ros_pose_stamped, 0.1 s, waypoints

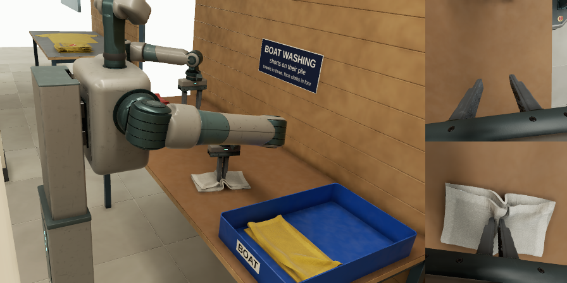R 534 121 819, 0 0 -100, -98 21 0, 9. L 529 437 1011, 0 0 -100, -100 -2 0, 59. Base. Camera -241 -1088 1611, 47 79 -40, 87 -48 8
right_pose: {position: {x: 0.5339, y: 0.1208, z: 0.8187}, orientation: {x: -0.628, y: 0.778, z: -0.001, w: 0.001}}
right_gripper: {position: 0.0089}
left_pose: {position: {x: 0.5289, y: 0.4367, z: 1.0108}, orientation: {x: -0.713, y: 0.701, z: 0.000, w: 0.001}}
left_gripper: {position: 0.0593}
base: {forward: 0.0000, left: 0.0000, turn_left: 0.000}

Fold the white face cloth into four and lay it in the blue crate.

right_pose: {position: {x: 0.5339, y: 0.1199, z: 0.8416}, orientation: {x: -0.627, y: 0.779, z: -0.002, w: 0.000}}
right_gripper: {position: 0.0050}
left_pose: {position: {x: 0.5292, y: 0.4360, z: 1.0100}, orientation: {x: -0.713, y: 0.701, z: 0.000, w: 0.001}}
base: {forward: -0.0001, left: 0.0002, turn_left: 0.000}
